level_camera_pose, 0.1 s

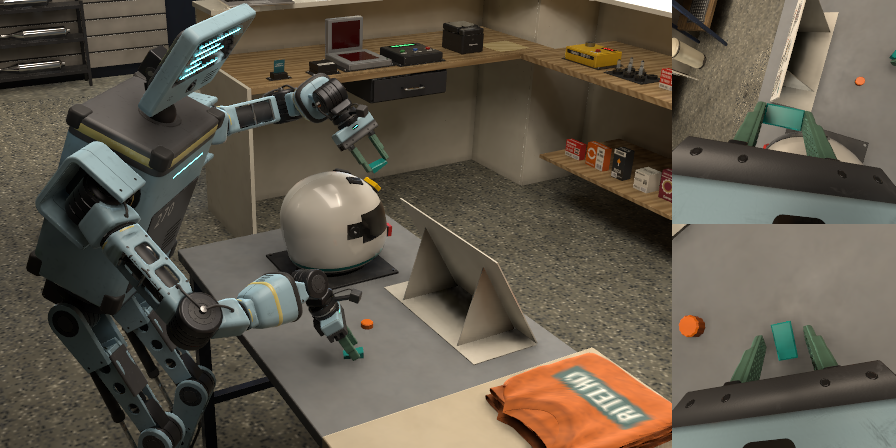R 46 1116 1699, 51 86 5, 8 1 -100, 50. L 107 773 2055, 58 79 -21, -77 43 -47, 47. Base. Camera 1139, 0 42 91, 100 0 0
R511779675551586505508501400050 L527693764558579479423543453047 B500500500

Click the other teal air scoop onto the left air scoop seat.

R512780675 L527693764558579479423543453033
